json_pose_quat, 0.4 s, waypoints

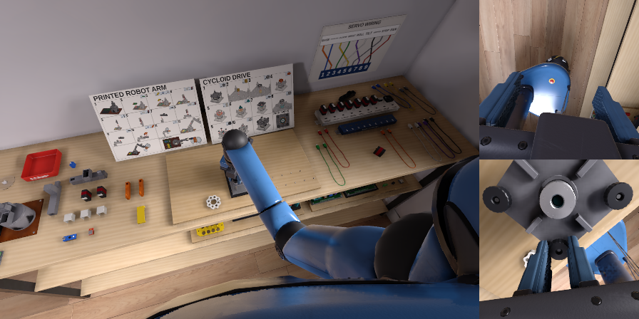R 510 -112 982, 0 0 -100, -58 -81 0, 24. L 102 548 1012, 0 1 -100, 100 -8 0, 94. Base. Head -15 57. Camera 98 -18 1758, 53 -14 -84, -26 -97 0
{"right": {"position": [0.510, -0.112, 0.982], "rotation": [0.001, -0.952, 0.306, 0.002], "gripper": 0.024}, "left": {"position": [0.102, 0.548, 1.012], "rotation": [0.003, -0.733, -0.680, -0.003], "gripper": 0.094}, "base": [0.000, 0.000, 0.000], "head": [-0.259, 0.993]}

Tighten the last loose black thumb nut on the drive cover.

{"right": {"position": [0.510, -0.113, 0.982], "rotation": [0.001, -0.702, 0.712, 0.002], "gripper": 0.000}, "left": {"position": [0.103, 0.547, 1.012]}, "base": [0.000, -0.001, 0.000]}
